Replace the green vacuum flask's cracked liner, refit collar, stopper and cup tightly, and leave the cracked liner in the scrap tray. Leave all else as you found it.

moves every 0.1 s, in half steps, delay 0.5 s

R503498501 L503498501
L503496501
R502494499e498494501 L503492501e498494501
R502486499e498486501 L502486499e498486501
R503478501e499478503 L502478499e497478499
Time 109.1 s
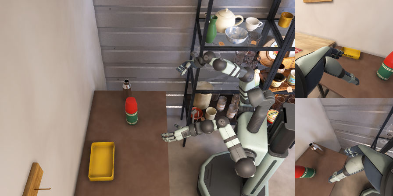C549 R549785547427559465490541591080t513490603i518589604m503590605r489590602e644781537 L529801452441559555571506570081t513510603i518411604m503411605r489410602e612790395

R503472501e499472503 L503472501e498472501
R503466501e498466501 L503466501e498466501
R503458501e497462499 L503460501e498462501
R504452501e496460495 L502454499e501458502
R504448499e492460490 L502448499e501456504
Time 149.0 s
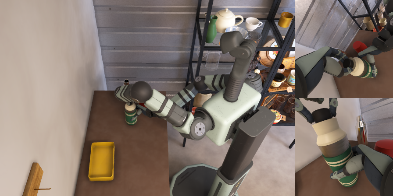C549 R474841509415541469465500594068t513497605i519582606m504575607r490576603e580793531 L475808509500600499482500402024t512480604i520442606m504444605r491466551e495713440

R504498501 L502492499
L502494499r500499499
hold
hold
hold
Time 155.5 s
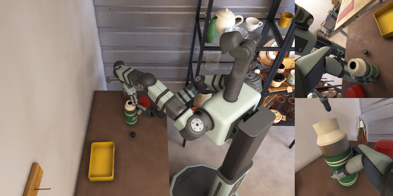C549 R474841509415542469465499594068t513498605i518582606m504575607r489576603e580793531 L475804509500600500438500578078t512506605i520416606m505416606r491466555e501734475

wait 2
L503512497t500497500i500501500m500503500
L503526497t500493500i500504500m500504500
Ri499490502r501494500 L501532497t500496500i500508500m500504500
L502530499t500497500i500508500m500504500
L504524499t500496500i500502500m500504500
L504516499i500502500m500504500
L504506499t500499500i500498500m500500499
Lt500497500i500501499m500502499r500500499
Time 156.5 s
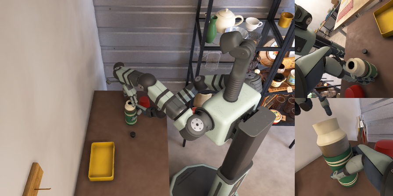C549 R474841509415542469465499594068t513498605i518582606m504575607r489576603e580793531 L475808509500600500438500578070t513501605i520419606m505419606r491466555e501737476

Lt500500499i500498499m500501500r501500500
Lt500501500m500501501
Lt500495500i500501500m500504500
Lt500497500i500504500m500503500
Lt500496500i500506500m500505500r499500500
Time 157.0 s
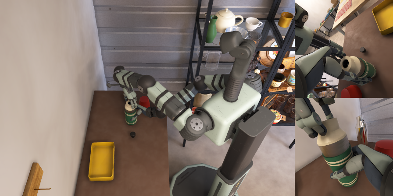C549 R474841509415542469465499594068t513498605i518582606m504575607r490576603e580793531 L474813509500600500438500578062t513498605i520423606m505423605r491466555e501739477

Lt500496500i500505500m500505500
Lt500496500i500505500m500505500
Lt500496500i500505500m500505500
Lt500496500i500505500m500505500
Lt500496500i500505500m500505500
Lt500496500i500505500m500501500
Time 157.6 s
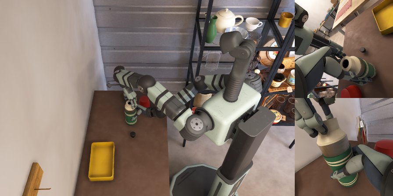C549 R474841509415542469465499594068t513498605i518582606m504575607r490576603e580793531 L474813509500600500438500578054t513494605i520427605m505428605r492466555e501739477

Lt500501500i500502500
Lt500489499i500504500m500506499r500500499
Lt501478496i499510499m500512497r500500497
L502498499500496500500t502469492i499514497m500515495
L502498499500476500500t502471492i499514497
L504498499500450500500t503470491i498516496m500517494r500500498
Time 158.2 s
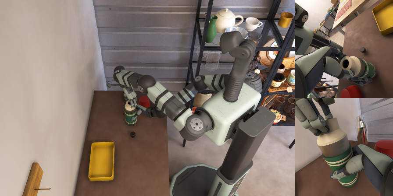C549 R474841509415542469465499594068t513498605i518582606m504575607r490576603e580793531 L475813509500600500438500578042t513489605i520434605m505434605r491466555e501739477

L504498499500422500500r500500498
L502498499500400500500t508470492m498518495r500500498
L502496499500392500500t511470491i498514497r500500498
L503496501502394499500
R504500499 L503496501500392500500r500499498
L502496499500392500500
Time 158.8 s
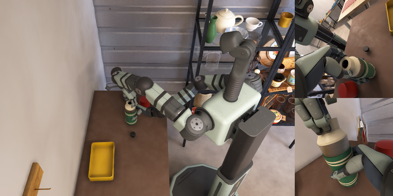C549 R474841509415542468465499594068t513498605i518582606m504575607r490576603e580793531 L474813509500600499414500551038t507486604i521437605m507434605r491466551e496739471

L501496497501394502500
L501496497501394502500t502470491i498516497m500516495r500499499e489476411
L502496499500392500500
L501496497500392500500
L502496499501392502500
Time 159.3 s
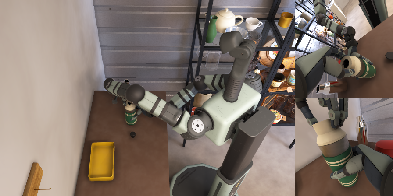C549 R474841509415542469465499594068t513498605i518582606m504575607r490576603e580793531 L474813509500600499408500462039t515487604i520436605m504436605r491466549e489731454

L502496499501394502500t501470491r500499499
L502496499500394500500
L503496501500398500500e520474552
L503496501501400502500e524478576
L503498501499404503500
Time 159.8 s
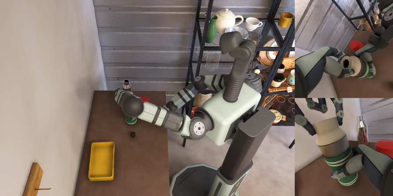C549 R474841509415542469465499594068t513498605i518582606m504575607r490576603e580793531 L474813508501600500485500401039t515487604i520435605m504436605r491465548e487724431

L503498501500404500500
L504498499500400500500t500470491
L501498497500394500500
L501498497500392500500t499473493i498514497m501515496
L503498497500402500500t500479496i498511498m501512497e550528584
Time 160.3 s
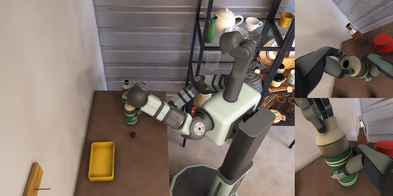C549 R474841509415542469465499594068t513498605i518582606m504575607r490576603e580793531 L474813508500600500579500439039t515487604i520435605m504435605r491464547e494716444

L503498497498422501500e548522568
L504498499498450501500t501478495
L503498497500478500500i499511498e515510520
hold
Lt501476494m499513496
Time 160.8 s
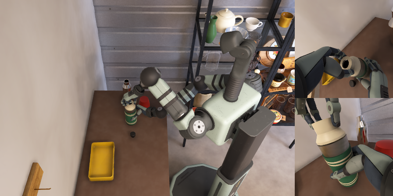C549 R474841509415542469465499594068t513498605i518582606m504575607r490576603e580793531 L475813509500600500595500530039t513487605i520436605m506435606r491464547e508719471

L502498499t502473493i498513497m499514495
L502498499500502500500t501486498i499507499m500507498
L502498499500504500500t500501500i500499500m501500500
L501498497500506500500m500499500
L501498497501506502500i500499500m500499500
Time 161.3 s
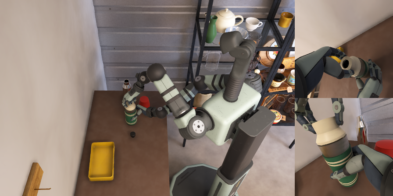C549 R474841509415542469465499594068t513498605i518582606m504575607r490576603e580793531 L475813508500600500586500551039t513487605i520436605m506435606r491464547e512720476

L502498499501506502500t499500500i500499500m500499500
L502498499500506500500t499500500i500499500m500499500
L504498499500516500500t499504500i500495500m500495500
L504498499500536500500t499507500i500492500m500492500r500501504
L502498499500562500500
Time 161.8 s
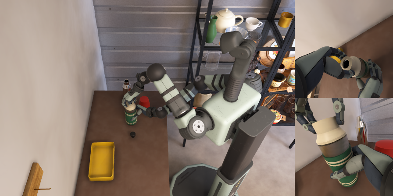C549 R474841509415542469465499594068t513498605i517582606m504575607r490576603e580793531 L475813508500600500588500548043t513490605i520435605m506434606r491464547e512720476

Rt500526501i501490502r499494500 L501498497500586500500t500503500r500501504
L501498497500600500500r500501504
L502498499500602500500r500501504
L502498499500602500500t500499500r500501504
L502498499500600500500
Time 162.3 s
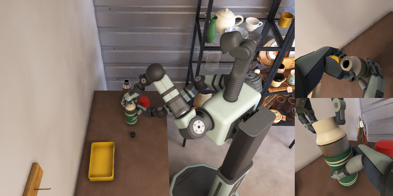C549 R474841509415542469465499594068t513498605i517582606m504575607r490576603e580793531 L475812509500600500598500520056t512496605i520427606m506427606r491465550e510715471

L502498499500598500500
L503498501500602500500
L501498502500606500500
L501498502500608500500
L503500501500608500500
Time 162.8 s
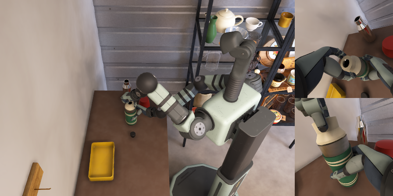C549 R474841509415542469465499594068t513498605i518582606m504575607r489576603e580793531 L475812508500600500573500432058t512496605i520426605m506426606r491466555e498711445

L503500501500608500500
L503498501500608500500
L504498501500608500500
L506500500500606500500
L506500500500606500500
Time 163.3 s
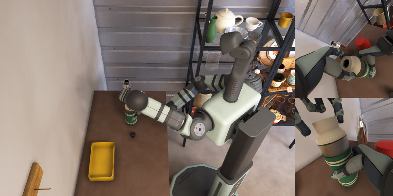C549 R474841509415542469465499594068t513498605i518582606m504575607r489576603e580793531 L474813508500600499482500402057t512496605i520426605m506426606r491466555e490719434

L506500498500606500500
L506500498500608500500
L504498499498606501500
L504498499498606501500
L506500498500600500500
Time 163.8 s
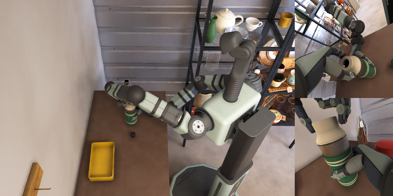C549 R474841509415542469465499594068t513498605i518582606m504575607r489576603e580793531 L474813509500600500411500455057t512496605i520426605m506426606r491466555e489727449

L505500496500578500500
L503498497498552501500
L503498497500526500500
hold
hold
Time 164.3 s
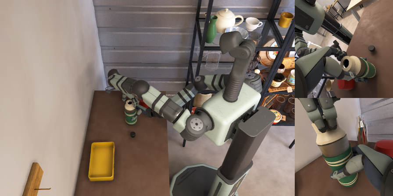C549 R474841509415542469465499594068t513498605i518582606m504575607r489576603e580793531 L475813509500600500420500561057t512496605i520426605m506426606r491466555e496741472

Lm499501500
Lt500497500i499504500m499504500
Lt500496500i499505500m500505500
Lt500496500m500505500
Lt500496500i500505500m500505500
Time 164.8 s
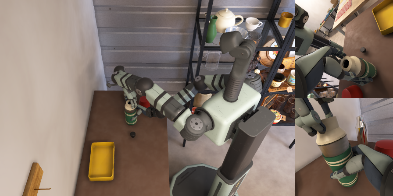C549 R474841509415542469465499594068t513498605i518582606m504575607r489576603e580793531 L475812509500600500438500578057t512496605i520426605m506426606r491466555e499742475

Lt500496500i500505500m500505500
Lt500496500i500505500m500505500
Rt498526501i500489502r501494500 Lt500496500i500505500m500506500
Lt500499500i500501500m500501500
Lt501490499i500504499m500505498r500500499
Lt501481497i499508499m500508497r500500497
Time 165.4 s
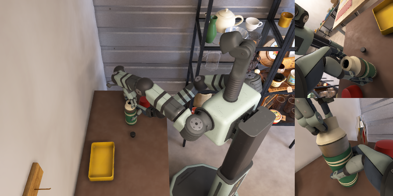C549 R474841509415542469465499594068t513498605i518582606m504575607r489576603e580793531 L475813509500600500437500578048t513492605i520431605m505431606r491466555e499742475

Lt502476495i499511498m500511496
hold
L504498499498482501500t502476495i499513498m500513497r500500498
L504498499498458501500r500500498
L504498499501430502500r500500498
L502496499501408502500r500500498
L502496499500396500500
L502496499502394499500r500499498
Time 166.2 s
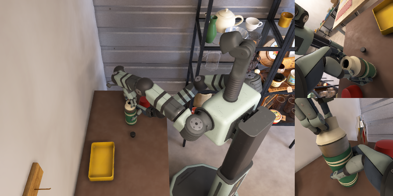C549 R474841509415542469465499594068t513498605i518582606m504575607r490576603e580793531 L475813509500600500433500574039t513488604i520436605m505436605r491466552e498742475

L502496499502392499500
L502496499500394500500
L502496499500392500500r500499498e489454419
L502496499500392500500
L501496497501394502500
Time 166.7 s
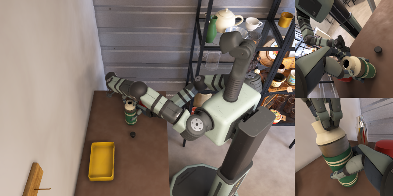C549 R474841509415542469465499594068t513498605i518582606m504575607r490576603e580793531 L475813509500600500400500498039t512488605i521436606m506436605r491466549e490735460

L502496499501392502500
L502496499500394500500
L502496499500392500500t504476494
L502496499498392501500e520474510
L502496499498396501500
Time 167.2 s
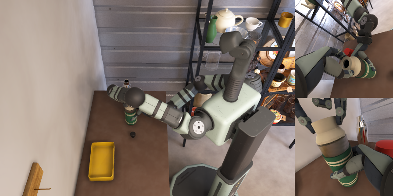C549 R474841509415542469465499594068t513498605i518582606m504575607r490576603e580793531 L475813509500600500450500413039t512488605i521436606m506436606r491464547e489722439

Rt500526501 L502498499501400502500e531476566
L503498501501402502500
L504498501498400501500
L504498501498396501500
L504498501500392500500
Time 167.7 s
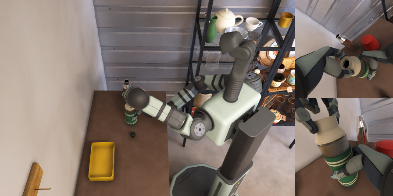C549 R474841509415542469465499594068t512498605i518582606m504575607r490576603e580793531 L474812508501600500548499412039t513487604i521436606m506436606r491464547e494714437

L504498499500392500500e539536590
L503498497500400500500
L503498497500420500500
L504498499500446500500
L504498499500476500500
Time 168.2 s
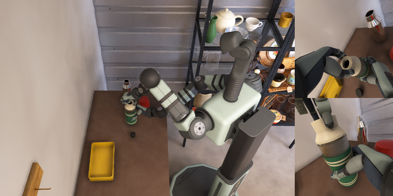C549 R474841509415542469465499594068t513498605i518582606m504575607r490576603e580793531 L475812508500600500599500490039t514487604i521436606m506436606r491464547e507712464

L501498497500494500500t501477495
hold
L502498499
L502498499500502500500t500487498i499507499m500507498
L502498499500504500500t500499500i500501500m500501500
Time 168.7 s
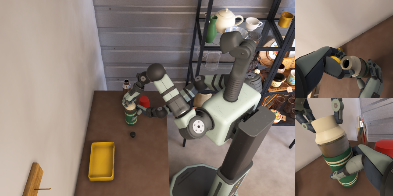C549 R474841509415542469465499594068t513498605i518582606m504575607r490576603e580793531 L475812508500600500586500550039t514487604i521436606m506436606r491464547e512720476

L502498499500504500500t500501500i500499500m500499500
L502498499500506500500i500499500
L504498499500518500500i500499500m500499500
L504498499500544500500t499500500i500499500m500499500
L502498499500570500500t500504500i500495500m500495500
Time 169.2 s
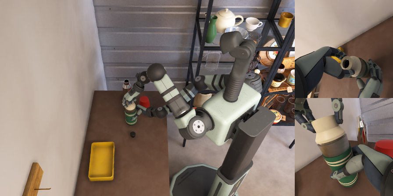C549 R474841509415542469465499594068t513498605i518582606m504575607r490576603e580793531 L475812508500600500587500550040t514488605i521436606m506436606r491464547e512720476

L502498499500592500500t499507499i500493499m500491499r500501504
L502498499500602500500t499506500i499492500
L502498499502604499500i499496500r500501504
L502498499502602499500t499501500m500499500r500501505
L502498499501600502500
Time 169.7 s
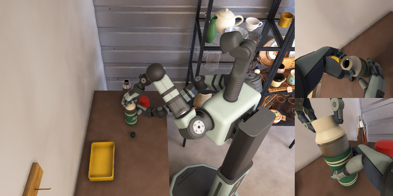C549 R474841509415542469465499594068t513498605i518582606m504575607r490576603e580793531 L475812508500600500598500519045t514491605i521432606m505433606r491464547e510715470

L500498500501600502500t499499500
L501498502500602500500r500500502
L501498502500608500500
L503498501500608500500
L503498501500608500500
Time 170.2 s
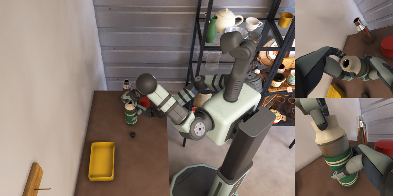C549 R474841509415542469465499594068t513498605i518582606m504575607r490576603e580793531 L475812508500600500571500430058t513496604i520426606m505426605r491466554e498711444

L503498501501608502500
L503500501501608502500
L504500501500606500500
L506498500500608500500
L506498498498608501500
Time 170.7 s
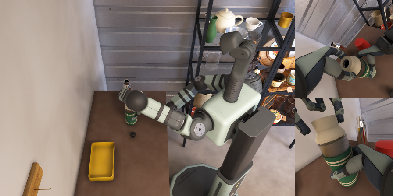C549 R474841509415542469465499594068t513498605i518582606m504575607r490576603e580793531 L475812509501600500479500402057t512496604i520426606m505426605r491466556e490719434

L506500498498606501500
L506500498500606500500
L504500499500602500500
L504498499498588501500
L506498498498570501500
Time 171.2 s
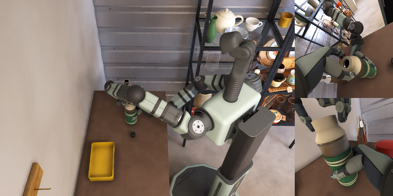C549 R474841509415542469465499594068t513498605i518582606m504575607r490576603e580793531 L474812509499600500405500469057t512496604i520426606m505426605r491466556e489730454

L505498496500538500500
hold
hold
hold
Lt500498500m500502500
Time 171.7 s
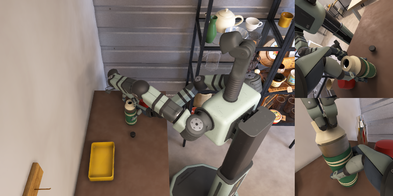C549 R474841509415542469465499594068t513498605i518582606m504575607r490576603e580793531 L475812509500600500413500549057t512495604i520426606m505426605r491466556e494739469

Lt500495500i500503500m500505500
Lm500505500
Lt500495500i500504500m500505500
Lt500495500i500504500m500505500
Li500504500m500505500
Lt500501500i500504500m500505500
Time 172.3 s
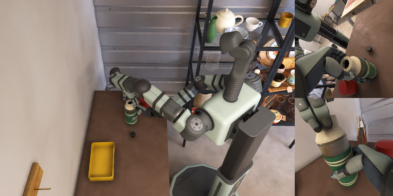C549 R474841509415542469465499594068t513498605i518582606m504575607r490576603e580793531 L475812509500600500418500558056t512495604i520426606m505427605r491466556e496740471

Li500505500m500502500
Li500505500m500499500
Li500505500m500499500
Lt500495499i500503499m500503499
Lt501485498i499507498m500508498r500500498
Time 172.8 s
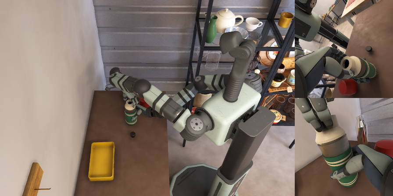C549 R474841509415542469465499594068t513498605i518582606m504575607r490576603e580793531 L475812509500600500418500558044t513489605i520432606m505434605r491466556e496740471

Lt502477496i499511498m500511497
Lt502477496i499512498m500511497r500500497
L504498499498494501500t502477496i499513498m499512497
L502498499498466501500t501480497i499511498m499510498r500500498
L502498499500434500500t501484497i499509498m500508498r500500498
L502498499500412500500r500500498
L502498499500398500500t502484498r500500498
L502496499500392500500t503483498i498510499m500509498r500500498
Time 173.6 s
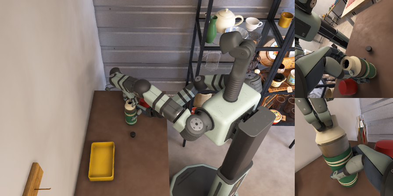C549 R474841509415542469465499594068t513498605i518582606m504575607r490576603e580793531 L475812509500600500418500557040t512488604i520436605m506436605r491466553e496740471

L501496497500394500500t503480496i498511498m499510497r500499498
L499496498501392502500t503477496i498512498m499511497r500499498e489454417
Rt500526501i499489502m500488499r499494500 L500498500501392502500t503477495i498513497
L501496497500394500500m500512496r500499498
L501496497500394500500
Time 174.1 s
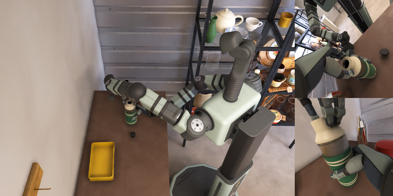C549 R474841509415542469465499594068t513498605i518582606m504575607r490576603e580793531 L475812509500600499403500476040t512488604i521436605m506436605r491466550e489731456

L502496499501392502500
L501496497501394502500
L501496497500394500500
L501496497500394500500
L504496499499396503500e532476569
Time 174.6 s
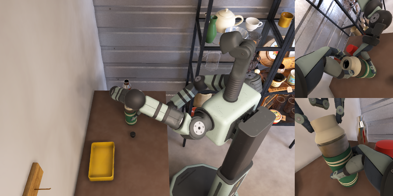C549 R474841509415542469465499594068t513498605i518582606m504575607r489576603e580793531 L474812508501600500461500408039t512488604i520436605m505436605r491465547e489722438

L504496501499400503500
L504498501500400500500
L504496501500398500500
L504496501498396501500
L504496501498394501500
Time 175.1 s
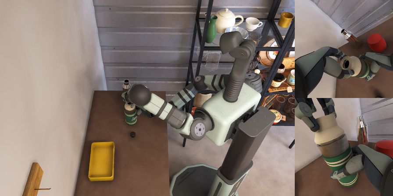C549 R474841509415542469465499594068t513498605i518582607m504575607r489576603e580793531 L474812508501600500565500424039t513488604i520436605m505436605r491464547e496712441

L506498500500400500500t500477495m500511497r500499500
L504500501500416500500
L504498499500448500500
L504494499
L502492499t500482497i499510498m501509498
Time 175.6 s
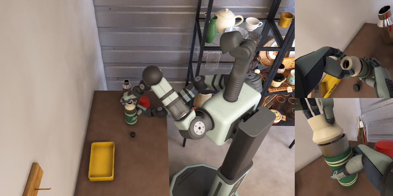C549 R474841509415542469465499594068t513498605i517582607m504575607r489576603e580793531 L474811508500600500599500512039t514488604i520436605m505437605r491464547e509713468

L502494499t499484497m501508498
L502496499
Li499509499
hold
hold
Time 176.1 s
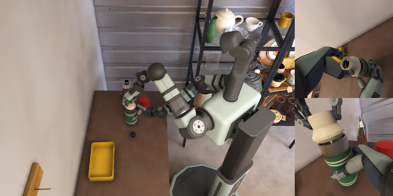C549 R474841509415542469465499594068t513498605i517582607m504575607r489576603e580793531 L475810508500600500586500551039t513488604i520436605m505436605r491463547e513718475

L502482499t502485498i498508499
L500464500500502500500t502487499i498507499m500507499e520478495
L494454496500512500500t502488499m500506499
L487454487499520503500t502489499i499506499
L473474475501528502500t501489499m500505499
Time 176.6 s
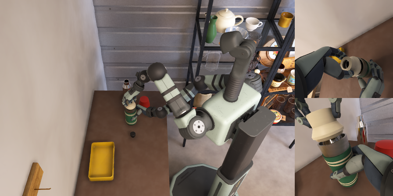C549 R474841509415542469465499594068t513498605i517582607m504575607r489576603e580793531 L475810508500600500586500550040t511488604i521436605m506436605r491463547e513718475

Rt499527501m500488498r501494500 L461498467500534500500i499505499
L460518463500534500500t500490499
L465532465500534500500m500504499
L471540472500536500500
L477546476500536500500
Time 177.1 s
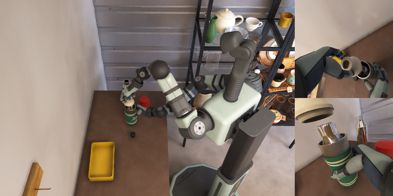C549 R474841509415542469465499594068t513498605i517582607m504575607r489576603e580793531 L471800505499600500593500537040t513489604i520436605m506437605r491463547e514710468

L480550479500536500500
L483554482500536500500t501491499
L489556487501534502500
L490558489501534502500
L492558490500536500500
